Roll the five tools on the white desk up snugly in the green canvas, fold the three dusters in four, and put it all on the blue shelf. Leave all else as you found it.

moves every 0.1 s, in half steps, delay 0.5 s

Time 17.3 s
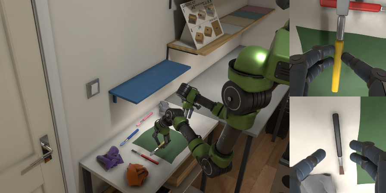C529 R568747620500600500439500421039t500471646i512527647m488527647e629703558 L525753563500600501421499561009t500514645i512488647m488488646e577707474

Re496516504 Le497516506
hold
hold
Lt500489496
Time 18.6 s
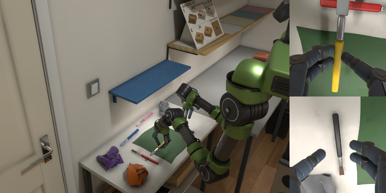C529 R568749620500600500439500421039t500471646i512527647m488527647e628711560 L525753563500600500421500561009t500514645i512488647m488488646e576715476

R486556508t500499500i500501500m500501500
R491550506t500503499i500498500m500498500
R497540503t500499501i500500501m500500501
R499524501
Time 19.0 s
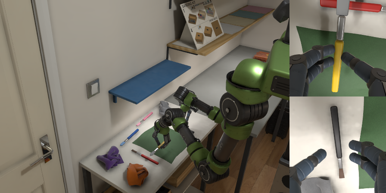C529 R565756623500600500439500421034t500474645i512525646m488525646e625710561 L525753563500600500421500561009t500514645i512488647m488488646e576715476

hold
hold
Rt500504500i500496500m500496500
Rt500505500i500495500m500495500
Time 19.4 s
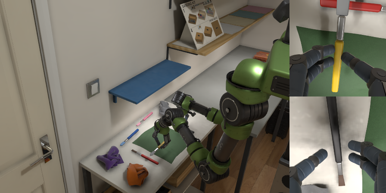C529 R562764624500600500439500421032t500475645i512525646m488525646e624709562 L525753563500600500421500561009t500514645i512488647m488488646e576715476

Ri500495500m500495500
Rt500505500i500495500m500495500
Rt500505500i500495500m500495500
Rt500505500i500495500m500495500
